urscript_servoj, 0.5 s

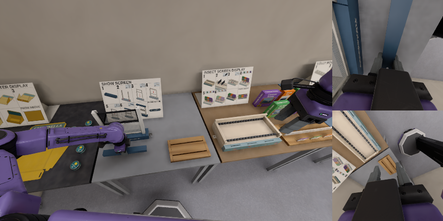R joints 151 85 52 113 58 135 -98, 400 -387 417, 1 9 -100, -98 21 1, 46. L joints 89 59 57 112 -86 -69 -3, 416 264 60, -1 1 -100, -98 -19 0, 30. Torso joints 834. Base. Camera 128 5 768, 66 4 -75, 6 -100 0
servoj([2.6403, 1.4757, 0.9155, 1.9729, 1.0117, 2.3608, -1.7079]) # right
rq_move(131) # right
servoj([1.5455, 1.0353, 0.9923, 1.9478, -1.4967, -1.2128, -0.0585]) # left
rq_move(172) # left
set_torso([0.834])
set_base([0.000, 0.000, 0.0000])

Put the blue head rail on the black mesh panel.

servoj([2.6403, 1.4773, 0.9152, 1.9738, 1.0108, 2.3607, -1.7081]) # right
servoj([1.6902, 1.1242, 1.0528, 2.0464, -1.3086, -1.4146, -0.0347]) # left
rq_move(254) # left
set_base([0.000, 0.000, 0.0002])
